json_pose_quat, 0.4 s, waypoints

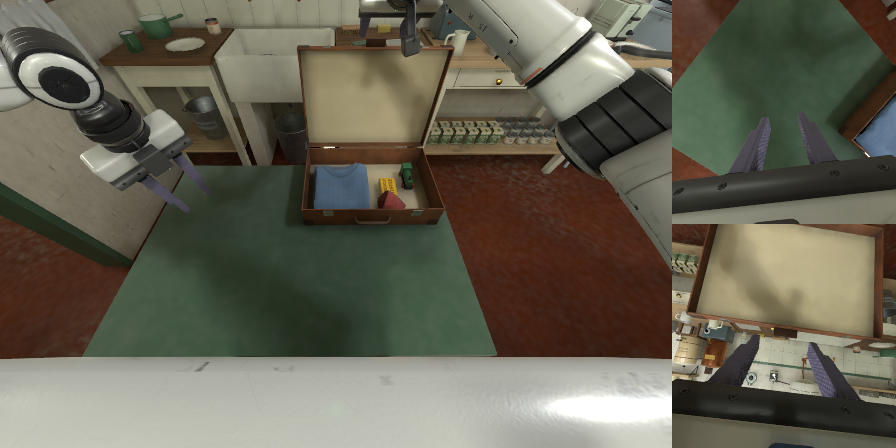R 775 -104 403, 85 -1 -53, 1 100 0, 76. L 463 303 201, 18 0 -98, 75 -65 13, 45. Base. Head 0 55. Camera 142 0 560, 57 0 -82, 0 -100 0
{"right": {"position": [0.775, -0.104, 0.403], "rotation": [0.486, 0.003, 0.874, -0.001], "gripper": 0.076}, "left": {"position": [0.463, 0.303, 0.201], "rotation": [0.038, 0.905, 0.417, 0.080], "gripper": 0.045}, "base": [0.000, 0.000, 0.000], "head": [0.000, 0.960]}

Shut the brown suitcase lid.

{"right": {"position": [0.778, -0.102, 0.405], "rotation": [0.488, 0.003, 0.873, -0.001]}, "left": {"position": [0.463, 0.303, 0.202]}, "base": [-0.001, 0.000, 0.000]}
